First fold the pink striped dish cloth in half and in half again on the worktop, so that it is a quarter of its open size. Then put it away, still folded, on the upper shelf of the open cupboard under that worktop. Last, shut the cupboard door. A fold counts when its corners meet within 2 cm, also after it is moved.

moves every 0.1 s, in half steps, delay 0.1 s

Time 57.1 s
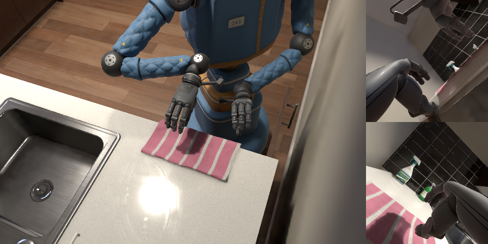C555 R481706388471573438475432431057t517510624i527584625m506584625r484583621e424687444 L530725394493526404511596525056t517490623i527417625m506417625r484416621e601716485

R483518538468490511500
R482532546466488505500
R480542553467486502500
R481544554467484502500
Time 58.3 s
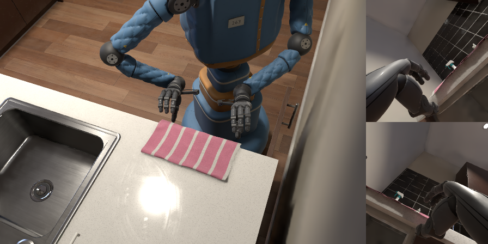C555 R470728415490516402494401485057t517510624i527584625m506584625r484583621e416697468 L529727391493526404511596525056t517490623i527417625m506417625r484416621e599716485

L496504491
hold
hold
hold
R499498498 L502496499
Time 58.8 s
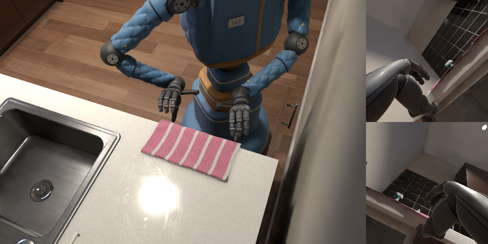C555 R471728415490515402494401485057t517510624i527584625m506584625r484583621e416698469 L527728389493526404511596525056t517490623i527417625m506417625r484416621e595714483

R497498492e496500505 L498496494
R494496489e496500508 L493496488
R494496485e496498505 L492496483
R490496480e498496501 L492496479
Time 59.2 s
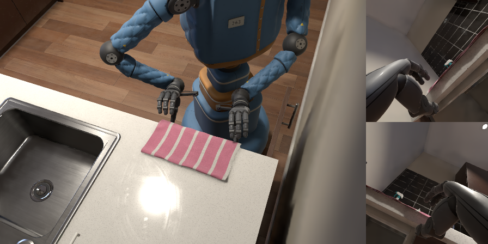C555 R469728413490515402493401485057t517510624i527584625m506584625r484583621e415698469 L526728386493526404511596525056t517490623i527417625m506417625r484416621e593714483

R492498479e498496501 L492498479
R491498482e498498501 L492498483
R492498483e498498501 L496496491
R496496491e498498501
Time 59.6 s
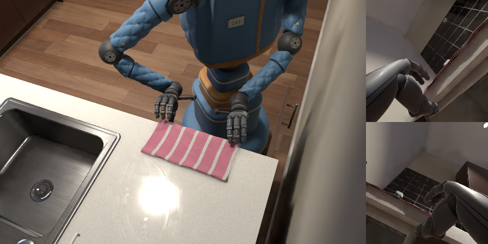C555 R467728408490515402494401485057t517510624i527584625m506584625r484583621e415697470 L525728382493526404511596525056t517490623i527417625m506417625r484416621e587711481

hold
hold
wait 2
R501494502t500507500i500495500m500495500r500495500 L500494503t500493500i500505500m500505500r500505500
R501492502e498500507 L500490503
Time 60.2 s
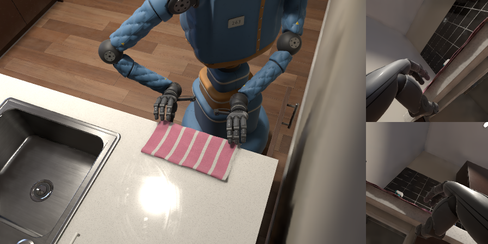C555 R467728407490515402494401485057t517510624i527583625m506584625r484583621e415696470 L524728382493526404511596525056t517490623i527417625m506417625r484417621e586710481

R501486502i500495500m500495500r500495500e497500510 L500486500i500505500m500505500r500505500
R501482502t500504500i500495500m500495500r500495500e495496506 L502482499t500496500i500505500m500505500r500505500
R501480502t500503500i500495500m500495500r500495500e495492504 L500480500t500497500i500505500m500505500r500505500
R501480502t500503500i500495500m500495500r500495500e495492504 L499478498t500497500i500505500m500505500r500505500
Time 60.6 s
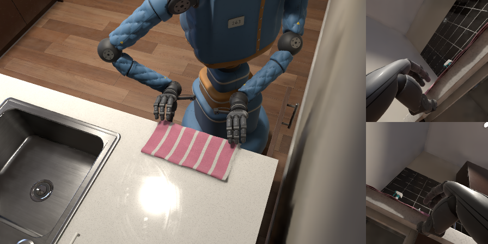C555 R467725407490515402494401485043t517517624i526577625m506577625r485576621e414696471 L524725381493526404511596525042t517482623i526424625m506424625r485423621e587710480

R500478503498500501500t500504500i500495500m500495500r500495500e494492505 L499476498t500497500i500505500m500505500r500505500
R498478501t500504500i500495500m500495500r500495500e494492505 L499478498t500496500i500505500m500505500r500505500
R500480500t500504500i500495500m500495500r500495500e496490501 L500482500t500496500i500505500m500505500r500504500
R501484502t500504500i500495500m500495500r500495500 L498484501t500496500i500505500m500505500r500505500
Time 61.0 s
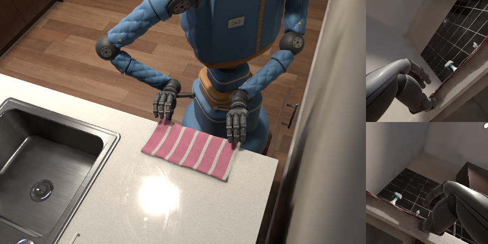C555 R467721406490515402494401486032t517522624i526570625m506570625r485570621e412694473 L524721380493526404511596525032t517479623i526430625m506430625r485430621e588709479

R502490503t500504500i500495500m500495500r500495500 Lt500496500i500505500m500505500r500504500
Rt500504500i500495500m500495500r500495500 L501494504t500496500i500505500m500505500r500504500
R501498504t500505500i500495500m500495500r500495500 L504498505t500496500i499505500m500505500r500504500
R502502506t500505500i500495500m500495500r500495500 L504502505t500496500i499505500m500505500r500504500
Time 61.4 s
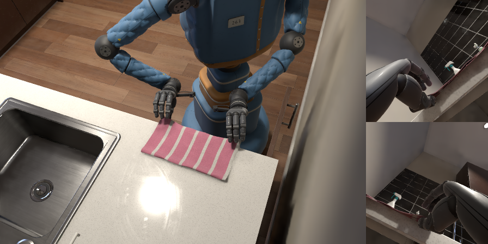C555 R467720406490515402494401486020t517527624i525563625m506563625r486563621e412692472 L523720380493526404511596525020t517473624i525437625m506437625r486435621e589709479

Rt500505500i500495500m500495500r500495500 L502502506t500496500i499506500m500506500r500504500
R502502503t500505500i500495500m500495500r500495500 L502502506t500495500i499506500m500506500r500505500
R501502504t500505500i500495500m500495500r500495500 L502502506t500495500i499506500m500506500r500504500
R501504504t500505500i499495500m500494500r500495500 L504502505t500495500i499506500m500506500r500505500
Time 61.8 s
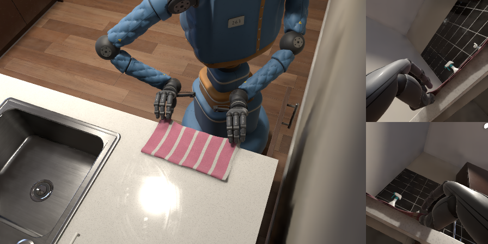C555 R467721407490515402494401486008t517533624i524557625m506557625r487557621e412693473 L524721381493526404511596525007t517468624i524444625m506444625r486441621e589709479

R501504504t500505500i499494500m500494500r500495500 L502502506501500502500t500495500i499506500m500506500r500505500
R502502503t500505500i499494500m500494500r500494500 L502502506t500495500i499507499m500506500r500505500
R502500503t500505500i499494499m500494500r501494500 L502502506t500495500r500505500
R502500503t500506500i500495499 L504502505t500494500m500503499r500505500
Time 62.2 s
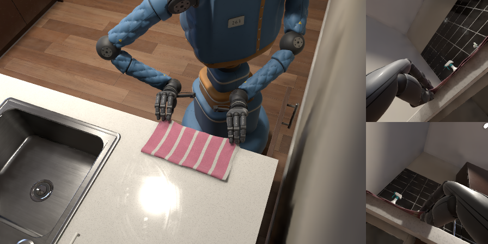C555 R467723407490515402494401486000t517537624i524552625m506551626r487550621e413694473 L524722381493526404511596526000t517465624i524450625m506450626r487447621e589710480

R501500504t500508499 L504500505t500496499r501506500
R501500504t500507498i500495498m500496498 Lt501491497i500506498m500504498
Rt501512496i499493497m500495497 Lt501487496i499508497m500505498
Rt501516494i499491496m500493496 Lt501485495i499509496m500505497
